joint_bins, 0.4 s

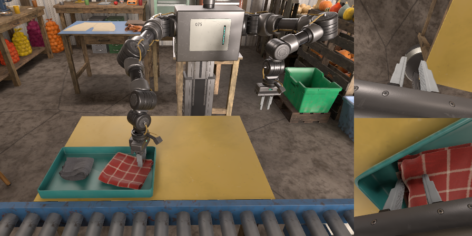R joints 87 24 -126 51 -55 17 -129, 655 -366 840, 6 -1 -100, 96 -29 6, 36. L joints 103 34 -115 122 -70 0 -4, 443 235 962, 0 0 -100, 0 -100 0, 25. Torso joints 782. Base. Camera 1445 -283 1572, -83 7 -55, 8 100 1

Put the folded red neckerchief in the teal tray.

128 131 125 122 130 133 122 84 128 128 128 128 128 128 129 59 128 128 128 128
